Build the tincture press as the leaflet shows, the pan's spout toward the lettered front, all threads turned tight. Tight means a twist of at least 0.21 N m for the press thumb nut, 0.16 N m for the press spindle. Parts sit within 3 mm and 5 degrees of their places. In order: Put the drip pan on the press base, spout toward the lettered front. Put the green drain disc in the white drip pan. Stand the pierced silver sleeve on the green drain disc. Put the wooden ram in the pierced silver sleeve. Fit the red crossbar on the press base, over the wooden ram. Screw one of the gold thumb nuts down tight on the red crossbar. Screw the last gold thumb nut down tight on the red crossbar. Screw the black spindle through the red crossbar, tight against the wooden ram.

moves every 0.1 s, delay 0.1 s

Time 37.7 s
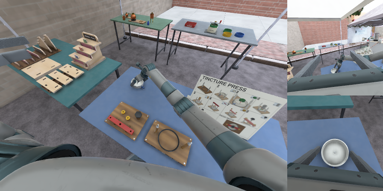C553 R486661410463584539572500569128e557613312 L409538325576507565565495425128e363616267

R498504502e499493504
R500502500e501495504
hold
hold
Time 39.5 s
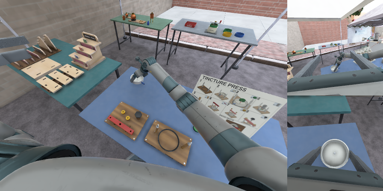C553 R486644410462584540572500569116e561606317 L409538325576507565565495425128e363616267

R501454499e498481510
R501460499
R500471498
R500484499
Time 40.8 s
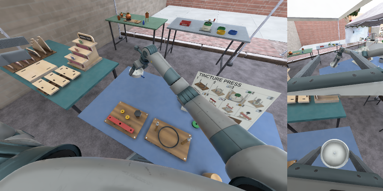C553 R485630410462584539572500569116e560600319 L409538325576507565565495425128e362616266

B465539441
B462544433
B459549427
B457552423
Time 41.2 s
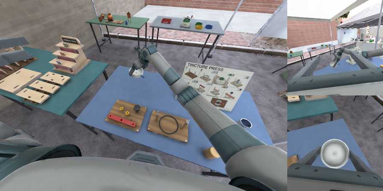C553 R485630410462584539572500569116e561600320 L409538325576507565565495425128e362616267

B455553420
B455553420
B456552421
B458551424
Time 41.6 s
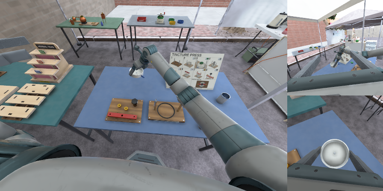C552 R485630410462584540572500569116e561600320 L409538326576507565565495424128e363616267

B460547429
B464542436
B469536445
B474530454
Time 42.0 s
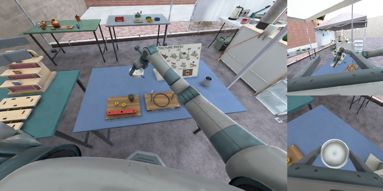C552 R486630411462584540572500569116e562600321 L410538326576507565565495424128e363616268

B479522465
B486515476
B493507488
hold
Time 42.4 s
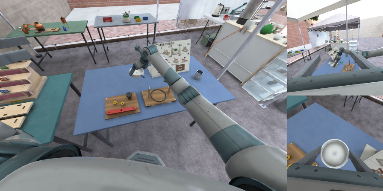C552 R486630411462584540572500569116e562600321 L410538326576507565565495424128e364616268

hold
hold
hold
hold
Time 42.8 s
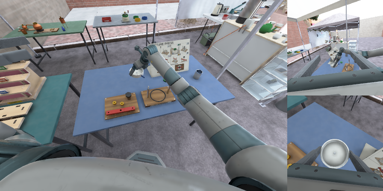C553 R485630410462584539572500569116e561600320 L409538325576507565565495425128e363616267

hold
hold
hold
R507495499500503500500
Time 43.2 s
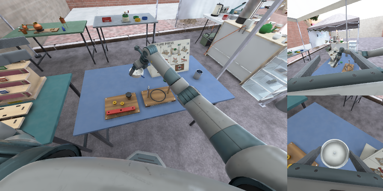C553 R485630410462584539572500569116e561600320 L409538325576507565565495425128e363616267

R515491498500506500500
R529485497500511500500
R541482496500515500500
R551481493500519500500
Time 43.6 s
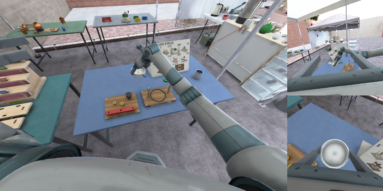C553 R494626410467584544580500561116e567601319 L410538325576507565565495425128e363616267

R555484488500521500500e528511492
R557491481500521500500e536512489
R556500474500520500500e542513486
R551511466500517500500e549513482
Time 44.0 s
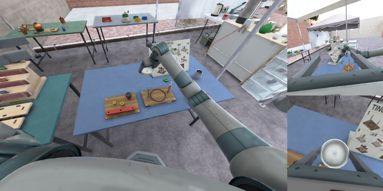C553 R513623405479584551592500539116e580605316 L409538325576507565565495424128e363616267

R544521460499513500500e548515478
R535531457499509500500e541521473
R527537455499506500500
R519541455
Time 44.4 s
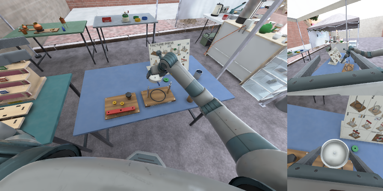C553 R526632391486584553597500526116e595613306 L409538325576507565565495424128e363616267

R514541456
R511538461
R509532467
R506524477
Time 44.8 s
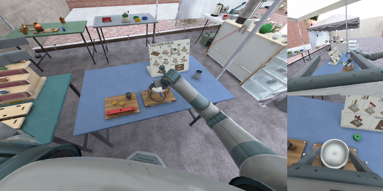C553 R530646377486584553597500525116e602623295 L409538326576507565565495424128e363616267

R504517485
R502511493
R501507497
R500504499
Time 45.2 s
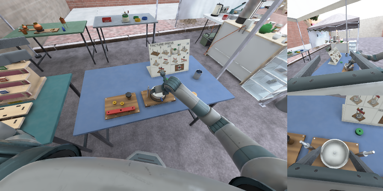C553 R531651374486584553597500525116e604625291 L409538326576507565565495425128e363616267

hold
hold
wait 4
R502503498500501500500
R502508498
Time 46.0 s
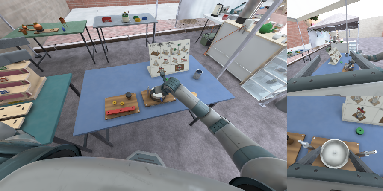C553 R531652374486584553597500525116e604626290 L409538326576507565565495425128e363616267

R502512498
R502511499
R501508499
R501505499
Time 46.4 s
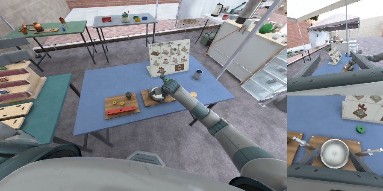C553 R532657374487584553597500524116e604627289 L409538326576507565565495425128e363616267

R501503499
hold
hold
R501500499500500500510
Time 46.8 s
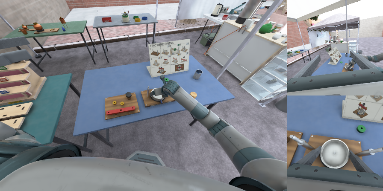C553 R532657374487584553597500524116e604628288 L409538326576507565565495425128e363616267

R501500499500500500508
hold
hold
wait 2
R500491499
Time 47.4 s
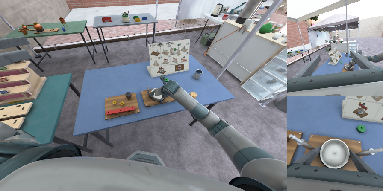C553 R532658374487584553597500524124e604628288 L409538326576507565565495425128e363616267

R500481499
R500465499
R501452499
R501441499e503471528
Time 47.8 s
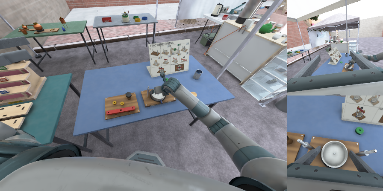C553 R532648374487584553597500524124e604624292 L409538326576507565565495425128e363616267

R501436500e512454536
R503434502500499500500e517445537
R506435506501498500460e514448532
R510442513501495501460
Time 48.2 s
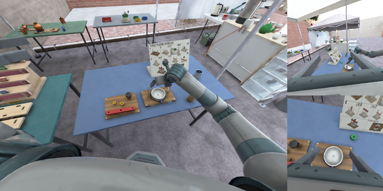C553 R532626375487583553597499525112e609608304 L409538326576507565565495425128e363616267

R515452522502492502464
R521472532503489502500
R527492540504486502500
R529512543504485503500
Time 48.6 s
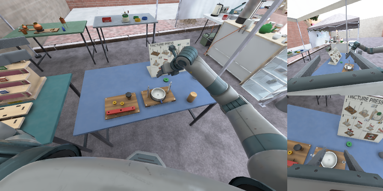C553 R538614385479582553593500537076e614599306 L409538326576507565565495425128e363616267

R530525544505485503500
R529535543505485503500
R528540541506486503500
R527543539505486503500
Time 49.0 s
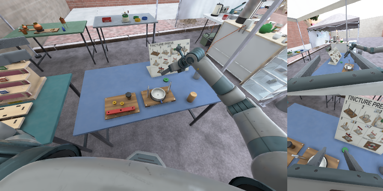C553 R548624401466578552585501553076e619600302 L409538326576507565565495425128e363616267

R526545537505487502500
R524548535505488502500
R521551531504490502500
R517550523504492501500
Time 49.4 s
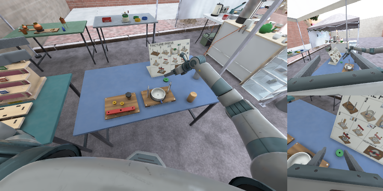C553 R556641414456575550575501566076e617603302 L409538326576507565565495425128e363616267

R513544516503494501500
R507534508
R504524504
R502515501
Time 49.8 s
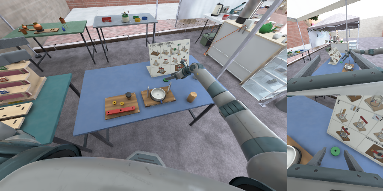C553 R559654418452573549571500570076e612606302 L409538325576507565565495425128e363616267

R501509499
R500504499
hold
hold
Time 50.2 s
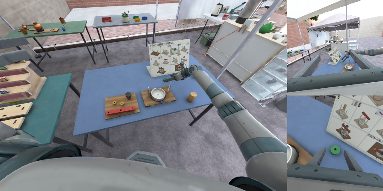C553 R559656419452573549572500570076e611607302 L409538325576507565565495425128e363616267

hold
R499503502
R496508505
R493513508
R491514509
